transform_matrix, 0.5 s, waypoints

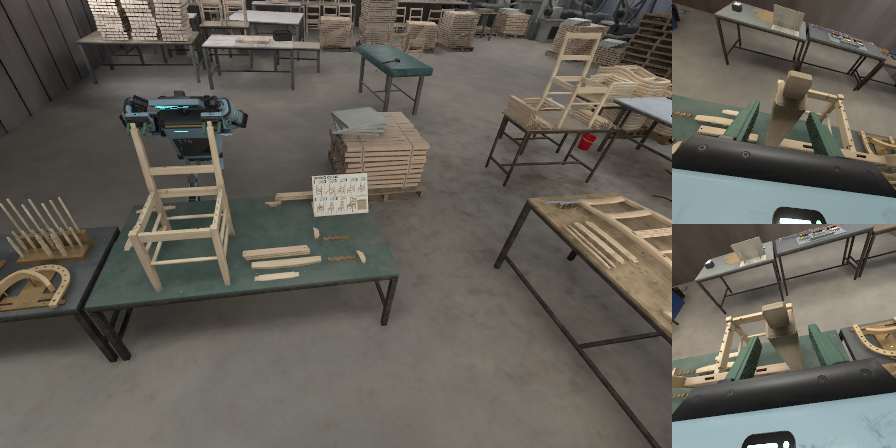R 748 -105 1339, 90 1 -44, 2 -100 0, 66. L 746 275 1332, 90 1 -43, 1 -100 0, 66. Base. Camera 2544 627 2130, -75 16 -64, 17 98 4
right matrix: 0.444 0.018 0.896 0.748 0.011 -1.000 0.014 -0.105 0.896 0.003 -0.444 1.339; gripper: 0.066
left matrix: 0.432 0.006 0.902 0.746 0.003 -1.000 0.006 0.275 0.902 0.001 -0.432 1.332; gripper: 0.066
base: 0.000 0.000 0.000

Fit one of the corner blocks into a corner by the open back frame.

right matrix: 0.433 0.026 0.901 0.683 0.026 -1.000 0.017 -0.106 0.901 0.016 -0.434 1.405
left matrix: 0.421 0.015 0.907 0.679 0.007 -1.000 0.013 0.275 0.907 0.001 -0.421 1.398
